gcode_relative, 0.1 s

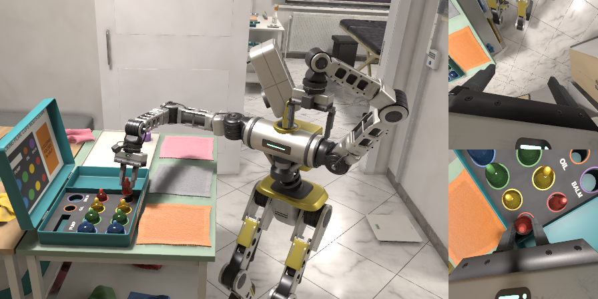R 449 -428 101, 34 9 -94, 26 -97 0, 34. L 287 184 441, 0 0 -100, 0 100 0, 110. Base. Camera 1463 654 955, -76 -49 -43, -56 82 5

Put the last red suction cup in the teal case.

T1 G91 G1 X0.0 Y0.2 Z-0.6 A-0.1 B0.1 C0.2 S31.1
